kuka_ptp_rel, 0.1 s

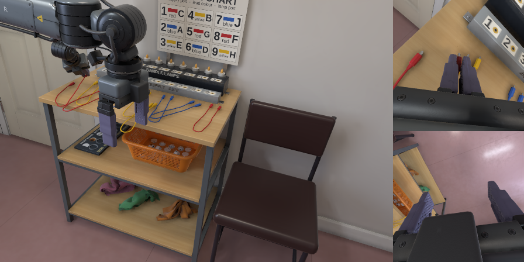R joints 19 -5 -16 71 2 -91 15, 524 -105 233, 0 0 -100, 0 -100 0, 94. L joints -19 40 -74 81 1 -83 32, -95 377 64, -25 67 -70, 78 56 26, 10. Torso joints 695. Base. Camera 869 -522 564, -34 78 -52, 89 45 9

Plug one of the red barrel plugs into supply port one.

L: PTP_REL {A1 -1.60, A2 3.29, A3 0.30, A4 3.08, A5 4.20, A6 3.49, A7 4.11}
L: GRIP(0.2)
